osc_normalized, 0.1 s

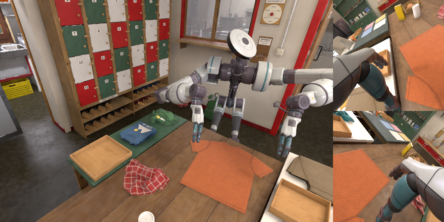R 759 -163 216, -1 -1 -100, 98 19 -1, 119, tips 21 -14 152, 30 130 154, 6 130 155. L 698 302 217, -1 0 -100, -100 9 1, 119, tips 21 14 152, 30 -130 154, 6 -130 154. Base. Camera 1685 -21 902, -81 -30 -51, -36 93 2

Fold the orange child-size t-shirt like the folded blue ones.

[0.000, 0.000, 0.000, 0.000, 0.000, 0.000, -1.00, 0.000, 0.000, 0.000, 0.000, 0.000, 0.000, 0.000, 0.000, 0.000, 0.000, 0.000, 0.000, 0.000, 0.000, 0.000, -1.00, 0.000, 0.000, 0.000, 0.000, 0.000, 0.000, 0.000, 0.000, 0.000, 0.025, 0.033, -0.009]
